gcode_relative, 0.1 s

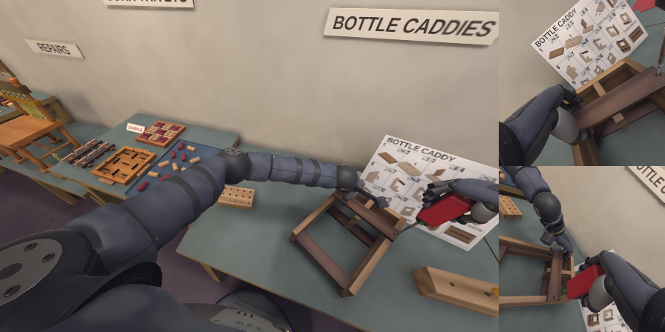R 466 -338 302, 10 3 -99, 84 54 10, 32, tips -5 22 121, 23 65 124, 6 73 125, -11 74 122, -27 68 109. L 569 -210 127, 1 -11 -99, -84 54 -7, 40, tips 15 -18 125, 21 -73 125, 5 -73 125, -13 -73 122, -27 -69 109. Base. Head 20 47. Camera 125 27 673, 64 23 -73, 34 -94 0

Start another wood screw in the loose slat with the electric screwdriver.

T1 G91 G1 X0.0 Y0.0 Z0.0 A0.0 B0.0 C0.0 S16.8
T1 M100 (thumb) 1.5 -0.2 0.6
T2 G91 G1 X0.0 Y0.0 Z0.0 A0.0 B0.0 C0.0 S24.9
